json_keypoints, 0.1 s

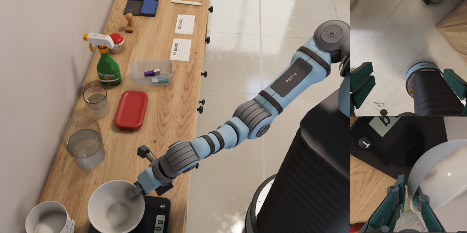R 647 -302 85, 47 -34 -82, 88 13 45, 12. L 553 212 66, 0 0 -100, 0 -100 0, 120. Camera 795 98 991, -35 -48 -80, -79 61 -2
{"right": {"points": [590.8, -261.7, 182.9, 633.0, -304.0, 77.6, 661.1, -299.8, 92.0]}, "left": {"points": [552.7, 211.6, 186.2, 552.6, 141.6, 66.2, 552.7, 281.6, 66.2]}}

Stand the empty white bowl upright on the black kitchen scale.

{"right": {"points": [590.2, -262.0, 180.9, 637.9, -302.4, 77.9, 655.6, -299.8, 87.1]}, "left": {"points": [552.3, 211.8, 185.6, 552.3, 141.8, 65.6, 552.3, 281.8, 65.6]}}
